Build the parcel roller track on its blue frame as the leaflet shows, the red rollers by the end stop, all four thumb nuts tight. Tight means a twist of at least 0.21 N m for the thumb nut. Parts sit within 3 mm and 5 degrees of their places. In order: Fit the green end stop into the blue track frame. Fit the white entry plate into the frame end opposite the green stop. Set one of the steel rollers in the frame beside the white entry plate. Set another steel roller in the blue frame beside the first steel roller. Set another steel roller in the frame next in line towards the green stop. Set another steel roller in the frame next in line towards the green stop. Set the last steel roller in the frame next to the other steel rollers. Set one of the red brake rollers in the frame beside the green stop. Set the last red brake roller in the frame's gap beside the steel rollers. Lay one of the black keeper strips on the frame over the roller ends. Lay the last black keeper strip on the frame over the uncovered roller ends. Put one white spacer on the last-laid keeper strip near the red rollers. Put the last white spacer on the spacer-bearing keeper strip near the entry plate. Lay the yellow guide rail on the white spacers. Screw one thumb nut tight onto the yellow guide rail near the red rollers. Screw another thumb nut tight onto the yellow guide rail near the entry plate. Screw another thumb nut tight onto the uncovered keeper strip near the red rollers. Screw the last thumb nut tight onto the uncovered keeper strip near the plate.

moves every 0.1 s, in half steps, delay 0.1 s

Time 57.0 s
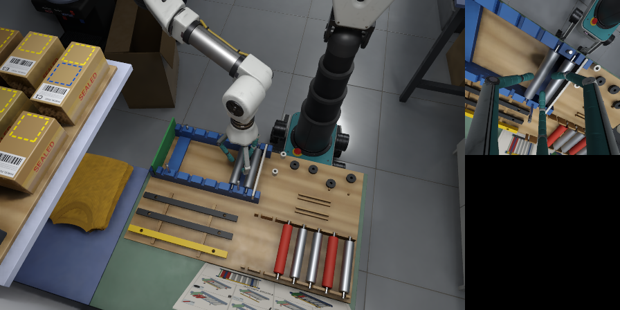C561 R500725374499600497596500472044t500472699i525514700m475514699e445624443

R558486411e543496404
R572490390e557500388
R578494381503500501500
R583500375
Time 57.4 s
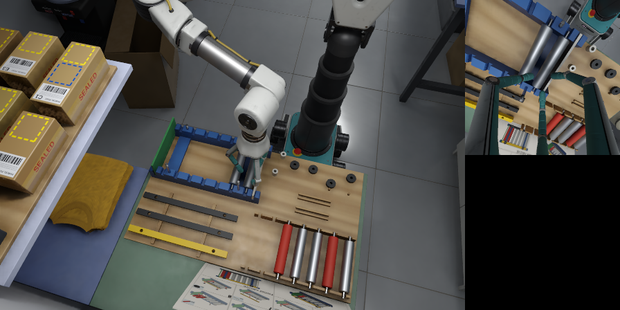C561 R509723361499600498596500472044t500472699i525514700m476514700e452624429

R583506375
R583512375
R583518375
R582520373e614520405
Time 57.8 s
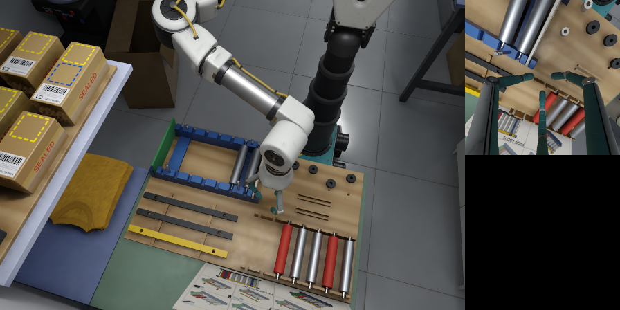C561 R522724340499600500596501472044t500472699i525514700m476514700e467626409

R583520375499500498500
R574518387
R566518403
R549520430
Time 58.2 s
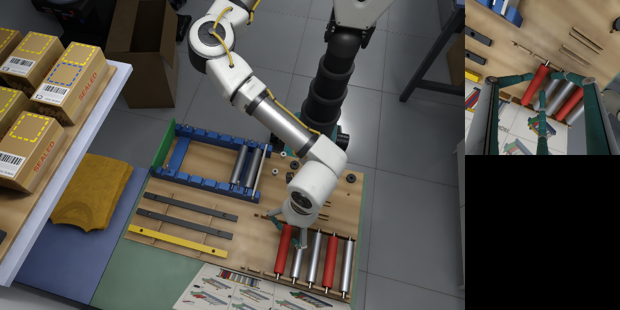C561 R535728319500600500596500472044t500472699i525514700m475514700e487630394

R532520452
R516514476
R507506491498498501500
hold
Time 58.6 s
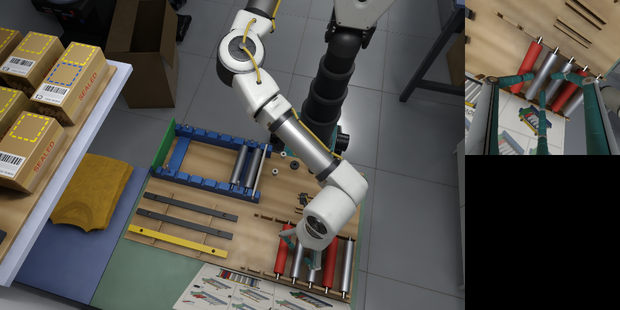C561 R542731309500600500596500472044t500472699i525514700m476514700e500633388

hold
hold
R503498501
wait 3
R501516502
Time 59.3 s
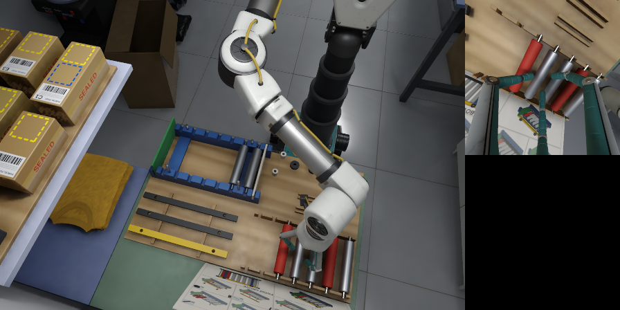C561 R542732309500600500596500473044t500472699i525514700m476514700e501634388

R501534502
R501544502
R503540501
R503524501
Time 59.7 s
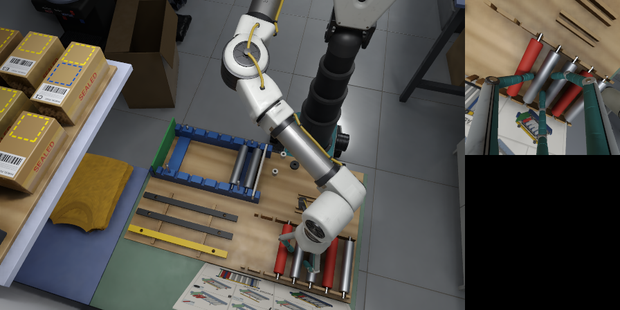C561 R542737309500600500596500473044t500472699i525514700m476514700e502636388

hold
R501502502
hold
hold
Rt500500501
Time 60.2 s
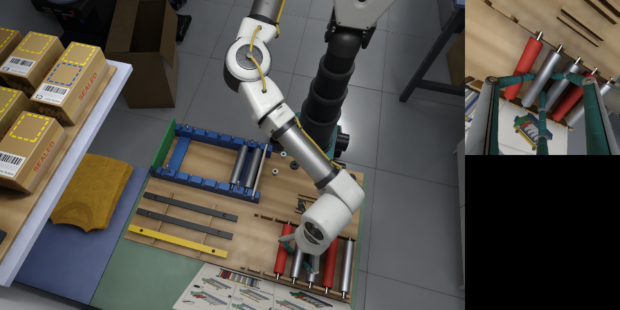C561 R542740309500600500596500473043t500472699i525514700m476514700e504638388

Rt500504501i495498500m505498500
Rt500504500
Rt500504500i496498500m504498500
Rt500504499i497498499m503497499
Rt500508497i492495497m508494497
Rt500509497i491494497m509494497
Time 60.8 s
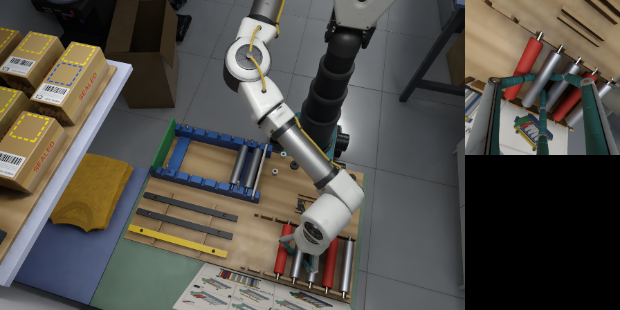C561 R542740309500600500596500473036t500475700i521513700m480513700e503638388

R503488501t500511497i491493497m509493497
R503470501t500510498i494494498e496482495
R502452504e486470497
R499436507
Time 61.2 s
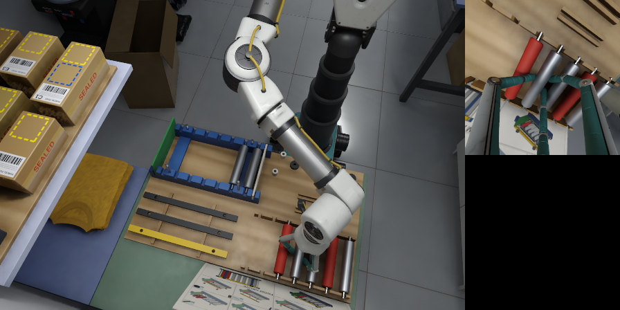C561 R542739309500600500596500473028t500476699i515512698m485512698e503638388

R488432522
R472434542
R450442568
R432444593t500509498i497495499m504495499
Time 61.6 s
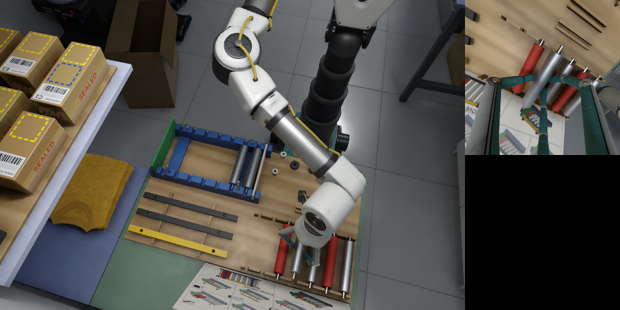C561 R540729311500600499596500473028t500476699i515512698m485512698e496631389

R418448612e373462576
R413448620m503495499
R411448625t500508498i498495499
R409448626t500507499i499496499m501495499
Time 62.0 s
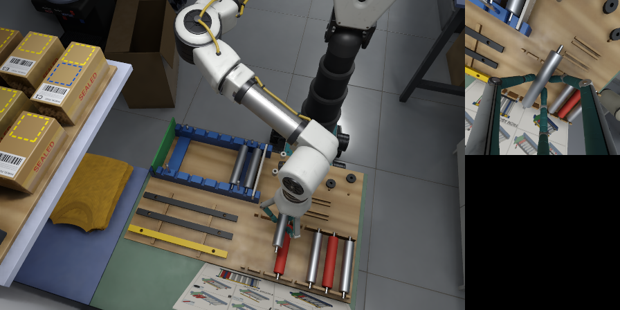C561 R527720328500600499596500473028t500476699i515512698m485512699e475625401

R409450626t500506499i500496500m500496499
R409454626i500497500e406470623
R411464625t500505499i501497500m499497500e416474628
R409478626t500504499i502498500m498498500e427480632
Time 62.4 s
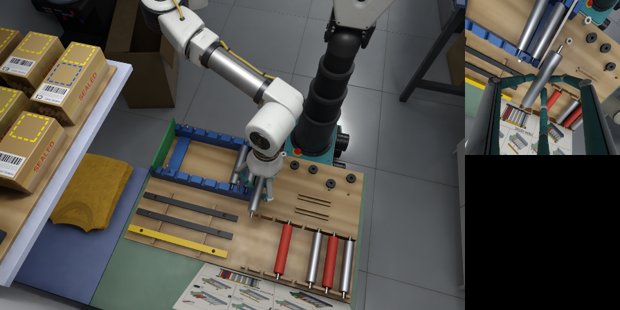C561 R511712349500600498596500473029t500476700i515512699m485512698e456620421

R414500622i503498500m497498500e438490632
R421524613t500503499
R434548592t500504499i501497500m499497500
R453570569t500508498i496495499m504495499
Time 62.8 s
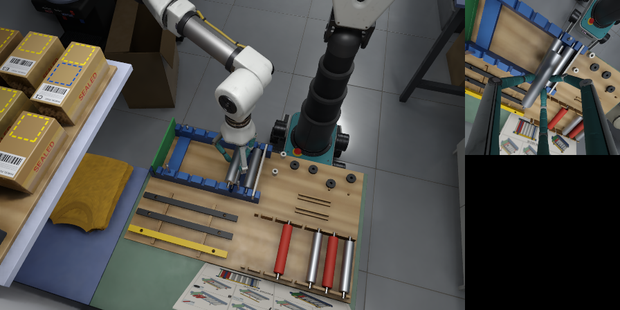C561 R496711369500600499596500473032t500476700i517513699m483513699e445618443

R472574542t500510498i494494498m507493498
R488568522t500510497i493494497
R498548510t500509498i495494498m505494498
Rt500507498i498496499m502496499
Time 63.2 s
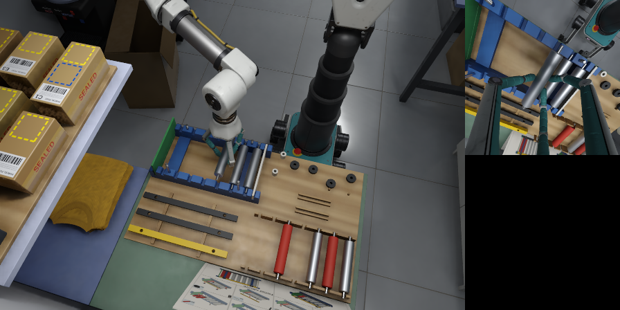C561 R489723378500600500596500473029t500476700i515512698m485512699e443622451

Rt500506499i501497500m500497499
R503500501t500505499i502497500m499497500
Rt500504499m498497500
Ri502497500
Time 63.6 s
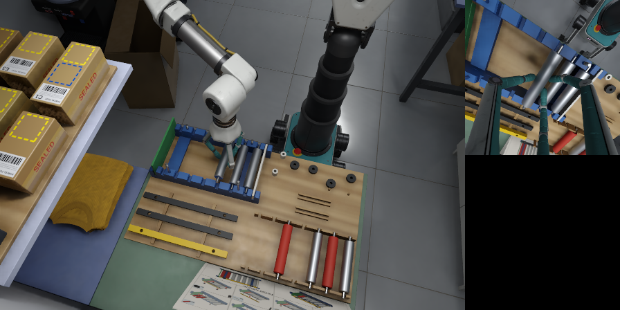C561 R489727378500600500596500473030t500476700i516513698m485513699e443623451

Rt500505499i501497500m499497500
R503496501t500506498i500497499m501496499
Rt500507498i498496499m502496499
hold
Rt500509498i496495499m504494498
Rt500510498i495494498m505494498
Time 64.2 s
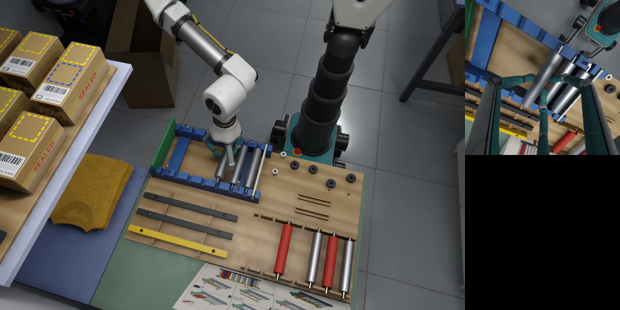C561 R489727378500600500596500473030t500476699i516512698m484512699e443623451

hold
R503500501t500509498
R503504501t500508498i497495499m503495499
R503506501t500507498i499496499m501495499
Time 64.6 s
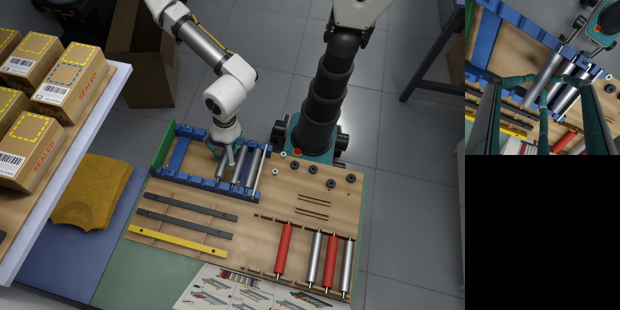C561 R489727378500600500596500473028t500476700i515512698m485512698e443623451

R503506501t500506499i500496500m500496500
R503508501i501497500
R503512501
R503516501t500505499i501497500m499497500
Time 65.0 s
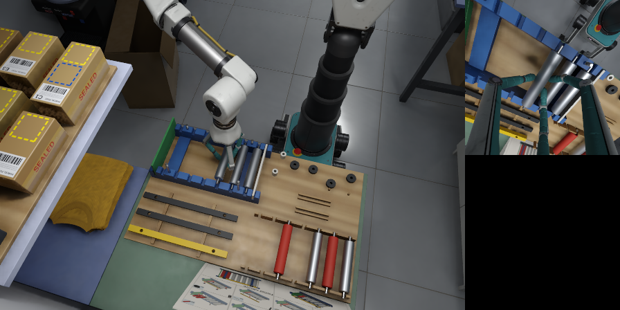C561 R489728378500600500596500473029t500476700i515512698m485512699e443624451

R503518501t500504499i502498500m498497500
R503516501i503498500m497498500
R503512501t500503499
R503506501i503498500
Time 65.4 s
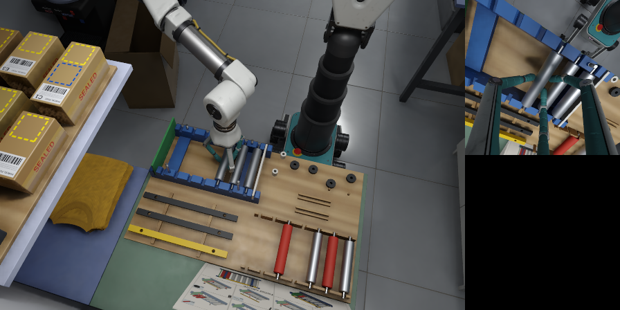C561 R489732378500600500596500473031t500476700i517513699m484513699e443625450

Rt500506498i499496499m501496499
Rt500509498i494494498m506494498
Rt500510497i493493497m507493497
Ri493493498
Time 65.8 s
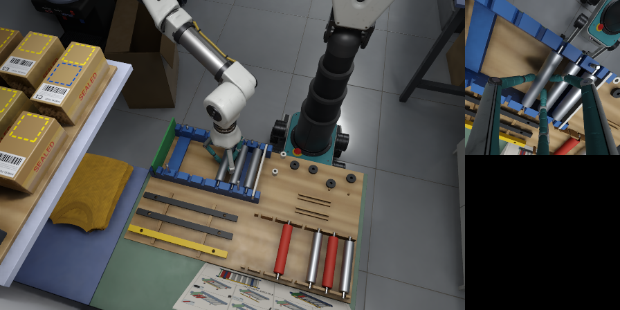C561 R489733378500600500596500473031t500476700i518513698m483513699e444626450

hold
Rt500505499i498497499m502497499
R503496501500502500500t500500501i501500500m499500500
Rt500499500i502501500m498501500
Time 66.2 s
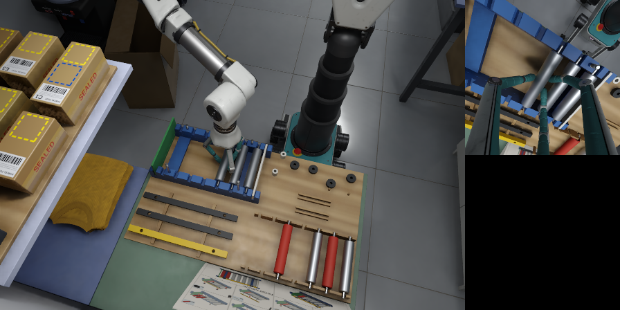C561 R489733378500600500596500473029t500476699i515512698m485512698e444626450

Rt500499500i503501500m497501501
R503488501t500498499i503501500m497501500
R503474501t500497499i503501500m497501500
R503454501e495476509
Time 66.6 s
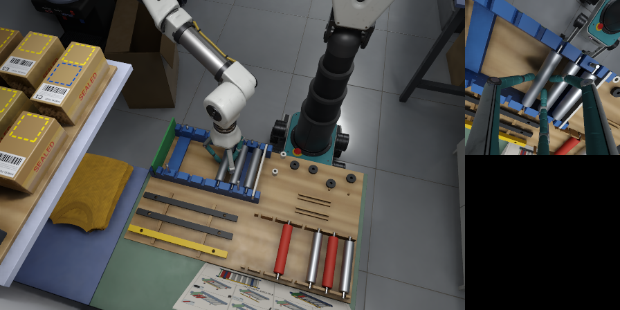C561 R489732378500600500596500472034t500474700i518513698m483514699e444626450

R504438500t500499500i503501500m496501500
R513428490i503500501m496500501
R528428473i504500501m496500501
R550436447
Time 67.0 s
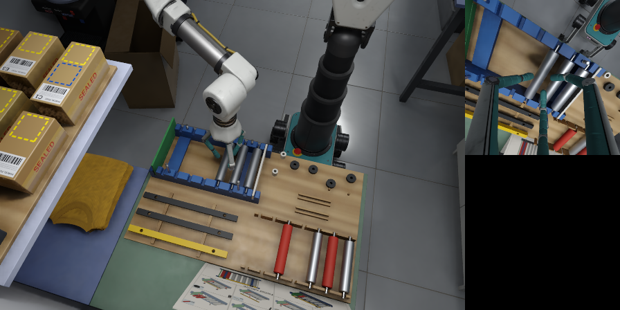C561 R490724377500600499596500472040t500471699i521514698m479514698e443622451

R572450423
R588466403
R598480390e557500375
R602492386e568504372
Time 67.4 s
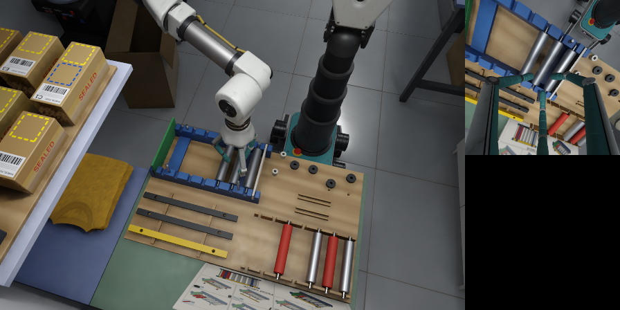C561 R499715366500600500596500472043t500472699i524514699m477514699e447620438

R606502385e581508371
R606514385
R605524387
R604532386
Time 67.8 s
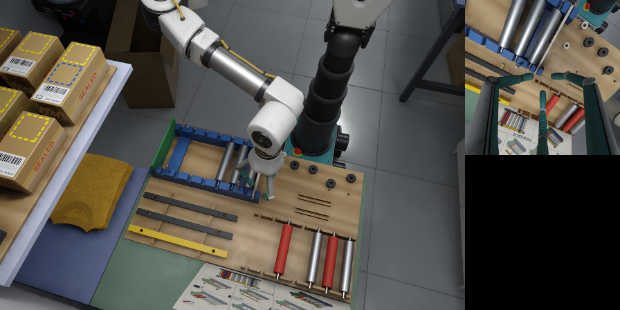C561 R516715347500600501596500472043t500472699i524514699m477514699e460621416

R604534386
R604536386e624530408
R604536386e635528414
R598536392
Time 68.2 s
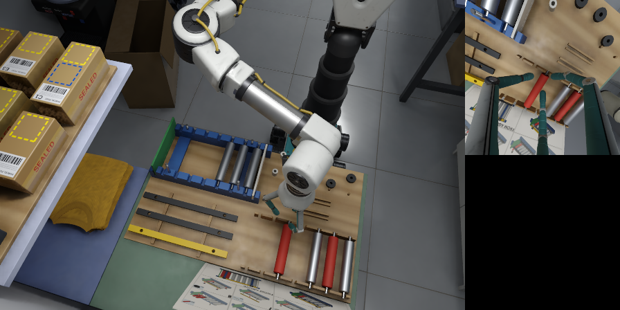C561 R533721327500600501596500472043t500472699i524514699m477514699e480627398

R590536402
R574536422
R553536446
R531530470
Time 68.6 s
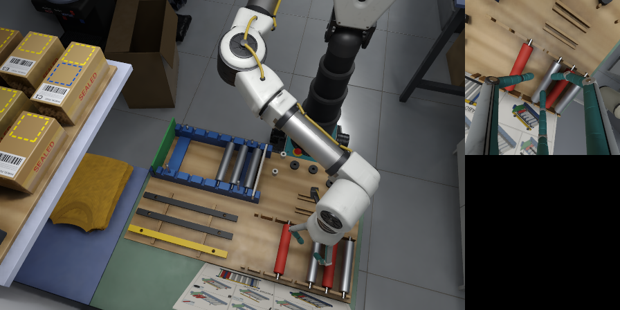C561 R549728310500600501596500472043t500472699i524514699m477514699e503631386

R514516486
R505506496
hold
hold
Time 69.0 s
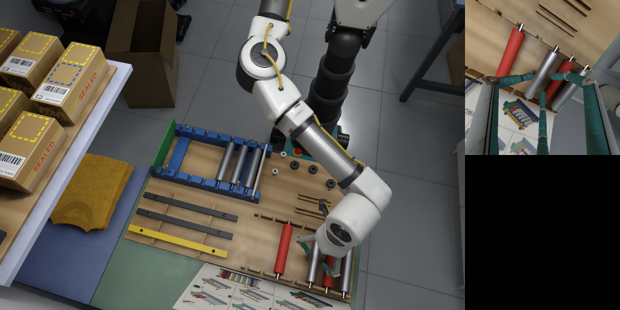C561 R553732306500600500596500472043t500472699i524514699m477514699e511634385

hold
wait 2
R501516502500498500500
R501534502
R501546502
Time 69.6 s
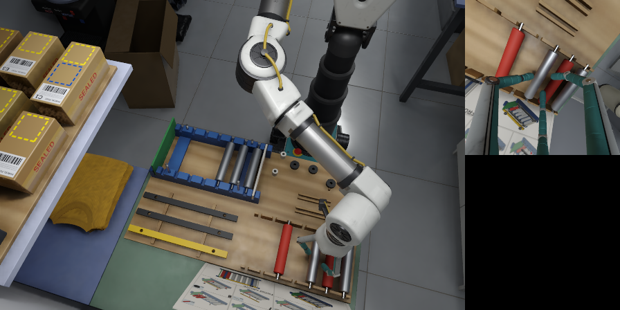C561 R552732306500600500596500472043t500472699i524514699m477514699e511635385

R501540502
R501526502
hold
hold
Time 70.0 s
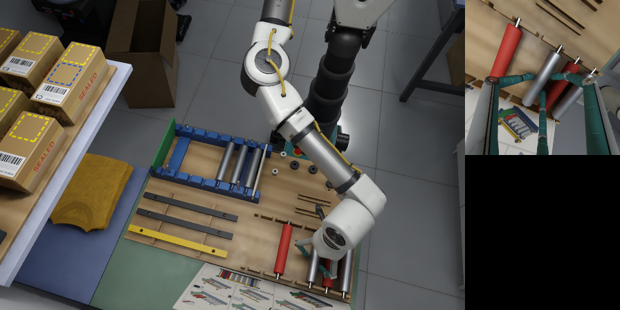C561 R552739306500600500596500473043t500472699i524514699m477514699e513639385

hold
R503498503
hold
Rt500504500i497498500m503497500
hold
Rt500504500i497498500m504497500
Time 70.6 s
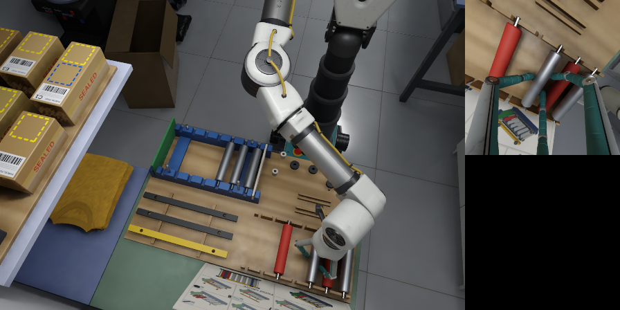C561 R552740306500600500596500473042t500472699i523514699m477514699e514639385

Rt500502500
Rt500506498i493496498m507496498
Rt500508498i491494497m509494497
R501490502
R501474502t500509498i493494498m507494498
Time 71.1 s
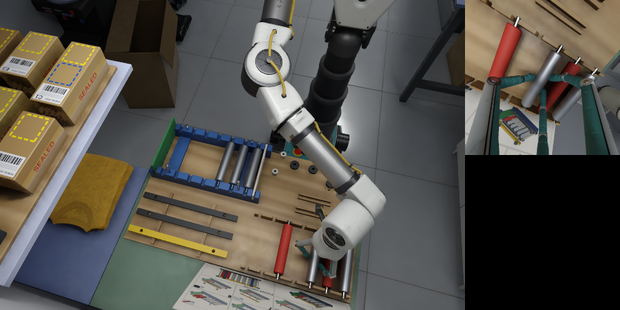C561 R552740306500600500596500473032t500475699i517512698m483512699e514639385

R499456503e485472495
R498442505
R487438516
R474444532
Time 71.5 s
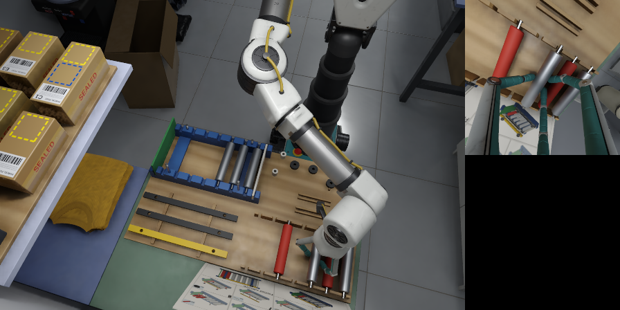C561 R552735306500600500596500473028t500475699i514511698m486511698e511636385

R453448554
R430452577
R413452592e368466559
R404454603e367464570
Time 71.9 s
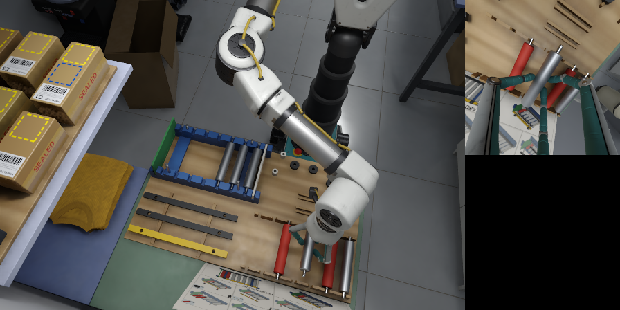C561 R545726313500600499596500473027t500475699i514511698m486511698e496630389

R400454608e371466581
R400454608e381468588
R400454608e388468596
R400454608e396470604
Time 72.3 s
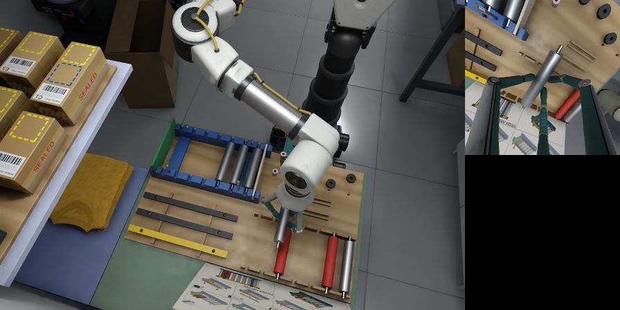C561 R528719330500600499596500473027t500475699i514511698m486511698e474625402

R400458608e404472609
R400462608e412476617
R400472608e420480622
R400482608e429486627
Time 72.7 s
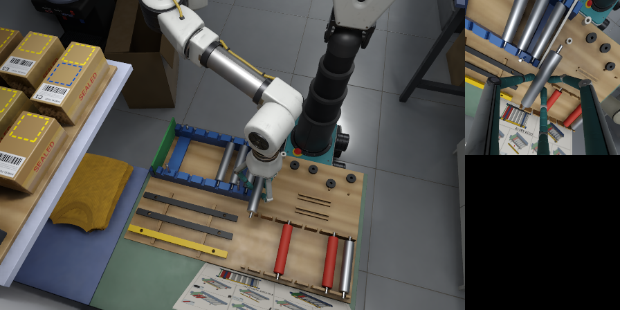C561 R511712348500600499596500473027t500475699i514511698m486511698e456620420

R400498608e439492629
R400514608e448494630
R404532603
R415544592
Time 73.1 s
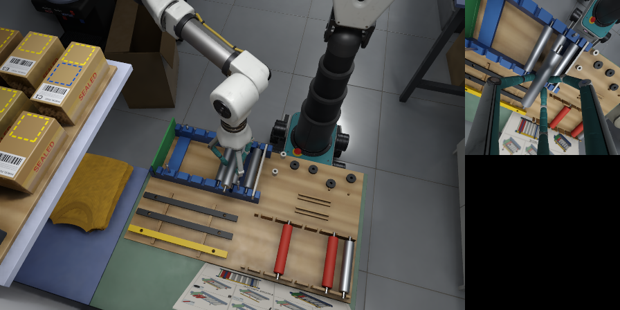C561 R493711366500600499596500473027t500475699i514511698m486511698e445618442

R431552574
R453558554
R473554533
R489546515
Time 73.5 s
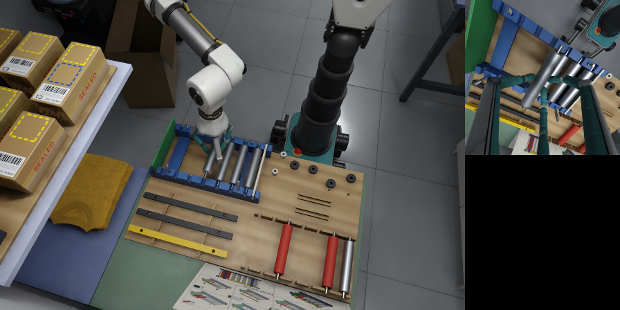C561 R480720379500600500596499473027t500475699i514511698m486511698e441619458

R498530505501500502500
hold
hold
hold
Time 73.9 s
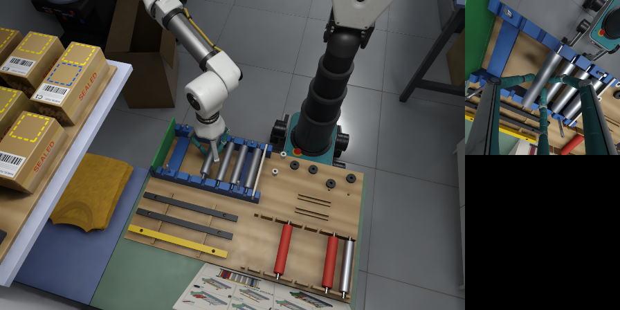C561 R478727381500600500596500473027t500475699i514511698m486511698e441621458

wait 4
R503500501
R504504498
R504506498
R504506498
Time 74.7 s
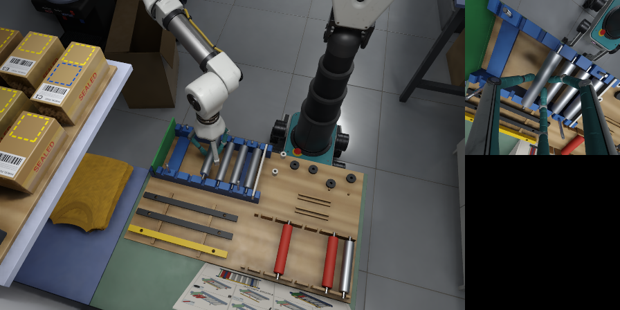C561 R478727381500600500596500473027t500475699i514511698m486511698e441622458

R504508500
R503512501
R503516501
R503518501
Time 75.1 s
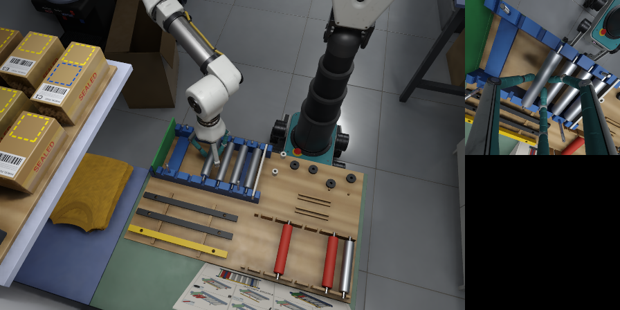C561 R479729381500600500596500473027t500475699i514511698m486511698e441622457

R503516501
R503512501500500500500
hold
hold
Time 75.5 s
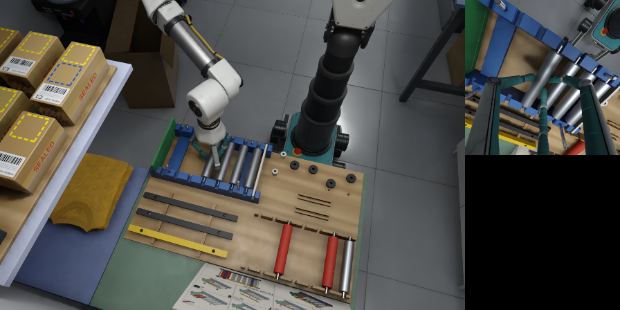C561 R479732381500600500596500473027t500475699i514511698m486511698e442624456

hold
hold
Rt500508498i498495499m502495498
Rt500504499i503498500m497498500
R503496501500502500500t500499500i509501501m492501501
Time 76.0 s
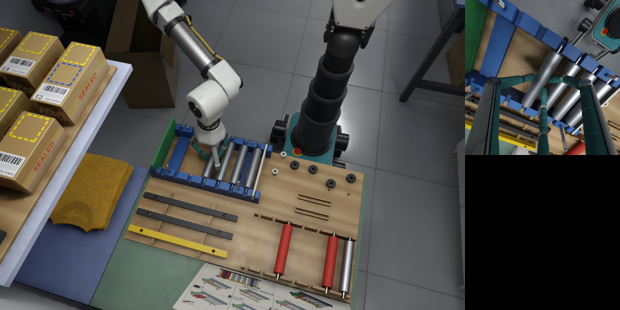C561 R479733381500600500596500473027t500475699i514511698m486511698e442624456

R503494501t500497501i510502502m490502502
R501482502i510502502m490502502
R503468501t500498500m493502501
R504450500i501501500m498501500
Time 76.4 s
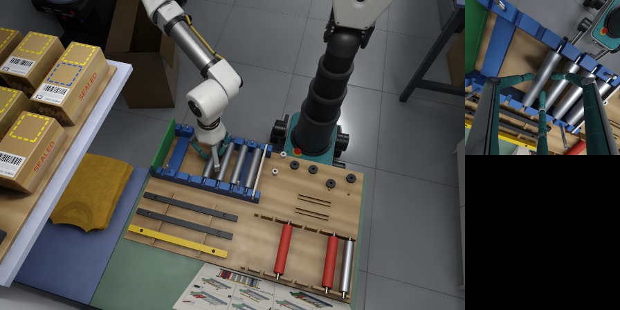C561 R479731381500600500596500472043t500472700i524514700m476514700e442624456

R508438499m501500500
R522432485e499474492
R540434471t500501500
R563438448
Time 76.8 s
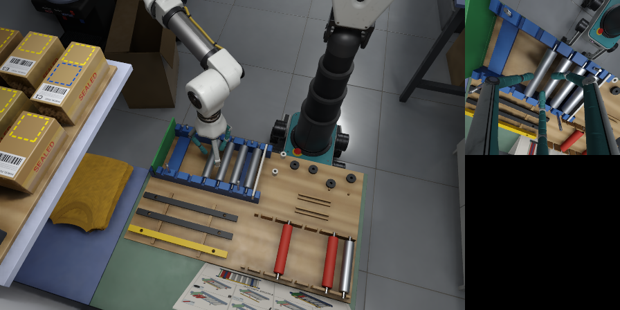C561 R480722379500600500596500472044t500471699i525514700m475514700e441621457

R585444433
R598458418
R609472412
R611488408
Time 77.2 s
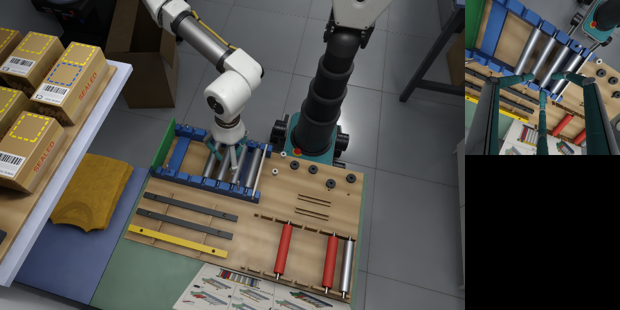C561 R494714368500600500596500472043t500472699i525514700m476514700e444619444

R613498408e560508382
R613506408e570512382
R613512408e577514388
R613520408e584520394
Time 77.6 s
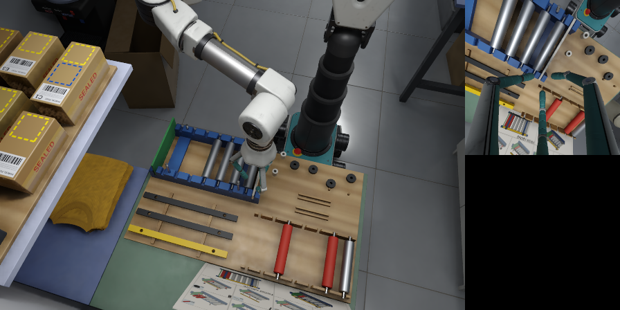C561 R512714352500600501596500472043t500472699i525514700m476514700e455620423

R613524408e591522400
R611524408
R613524408
R613526408
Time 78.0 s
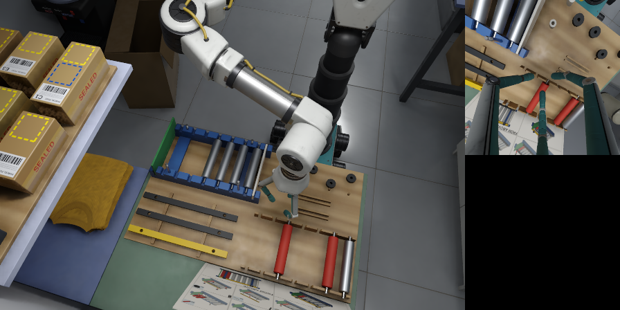C561 R531718336500600501596501472043t500472699i525514700m476514700e470623405

R613526408
R611526408e627524430
R612526410e636522437
R611526408e648522445
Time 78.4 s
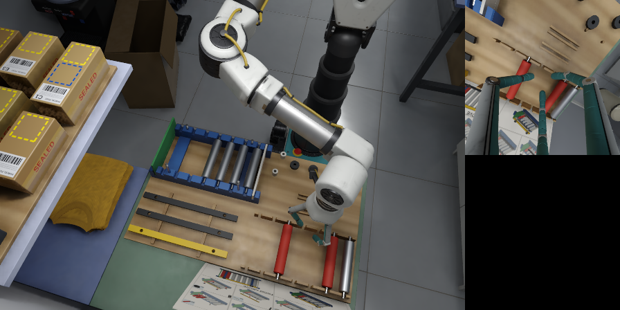C561 R549723321500600502596500472043t500472699i525514700m476514700e491628391

R610526409496498502500e661526455
R602526417e667526465
R588526431e661526481
R564526450e635522492
